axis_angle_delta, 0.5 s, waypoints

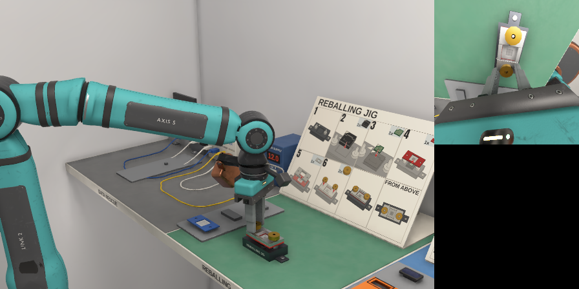R 345 -387 56, 0 -1 -100, -100 1 0, 33. Camera -670 -911 632, 81 50 -31, 51 -86 -4

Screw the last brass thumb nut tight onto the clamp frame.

position: 0.0 0.0 0.0; rotation: 0.01 0.01 -1.00 4.8; gripper: 2.0
